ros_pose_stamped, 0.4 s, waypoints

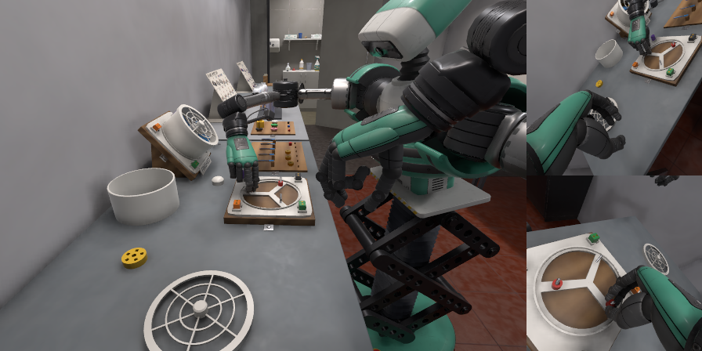R 496 17 897, -1 0 -100, -18 98 0, 5, tips 15 37 124, 24 56 125, 6 57 124, -10 43 56, -22 42 51. L 365 357 1048, 0 -1 -100, -82 58 0, 24, tips 15 -27 124, 24 -67 125, 6 -66 125, -10 -41 66, -21 -39 60. Camera 523 656 1237, -9 -90 -43, -99 11 -1
right_pose: {position: {x: 0.4963, y: 0.0169, z: 0.8966}, orientation: {x: 0.091, y: -0.996, z: 0.000, w: 0.003}}
right_gripper: {position: 0.0045}
right_thumb: {thumb_x: 0.0147, thumb_y: 0.0366, thumb_z: 0.1241}
right_index: {index_x: 0.0241, index_y: 0.0556, index_z: 0.1250}
right_middle: {middle_x: 0.0059, middle_y: 0.0566, middle_z: 0.1242}
right_ring: {ring_x: -0.0098, ring_y: 0.0433, ring_z: 0.0556}
right_little: {little_x: -0.0221, little_y: 0.0420, little_z: 0.0508}
left_pose: {position: {x: 0.3653, y: 0.3569, z: 1.0483}, orientation: {x: 0.459, y: -0.889, z: 0.003, w: 0.003}}
left_gripper: {position: 0.0241}
left_thumb: {thumb_x: 0.0148, thumb_y: -0.0274, thumb_z: 0.1243}
left_index: {index_x: 0.0242, index_y: -0.0667, index_z: 0.1254}
left_middle: {middle_x: 0.0062, middle_y: -0.0663, middle_z: 0.1253}
left_ring: {ring_x: -0.0099, ring_y: -0.0407, ring_z: 0.0655}
left_little: {little_x: -0.0213, little_y: -0.0391, little_z: 0.0600}

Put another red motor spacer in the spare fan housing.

right_pose: {position: {x: 0.4974, y: 0.0170, z: 0.8857}, orientation: {x: 0.090, y: -0.996, z: 0.000, w: 0.002}}
right_gripper: {position: 0.0000}
right_thumb: {thumb_x: 0.0154, thumb_y: 0.0456, thumb_z: 0.1213}
right_index: {index_x: 0.0222, index_y: 0.0503, index_z: 0.1232}
right_middle: {middle_x: 0.0057, middle_y: 0.0535, middle_z: 0.1227}
right_ring: {ring_x: -0.0099, ring_y: 0.0436, ring_z: 0.0554}
right_little: {little_x: -0.0217, little_y: 0.0420, little_z: 0.0508}
left_pose: {position: {x: 0.3656, y: 0.3570, z: 1.0483}, orientation: {x: 0.459, y: -0.889, z: 0.003, w: 0.004}}
left_gripper: {position: 0.0243}
left_thumb: {thumb_x: 0.0149, thumb_y: -0.0268, thumb_z: 0.1243}
left_middle: {middle_x: 0.0061, middle_y: -0.0667, middle_z: 0.1253}
left_little: {little_x: -0.0213, little_y: -0.0394, little_z: 0.0597}
